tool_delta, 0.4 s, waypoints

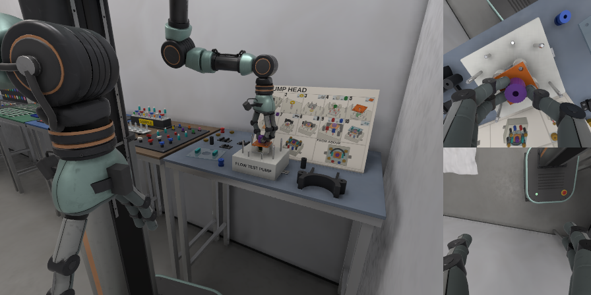R -146 237 236, 0 100 0, 30 0 95, 126, tips 0 -75 146, 12 74 147, -12 74 147. L 138 257 781, 0 100 0, -50 0 87, 21, tips 0 19 145, 12 -18 146, -12 -19 146. Base. Camera 374, -1 35 94, 100 2 0

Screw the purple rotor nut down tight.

R500500500 L498500500500500602485t500490497i500507498m500508498 B500500500
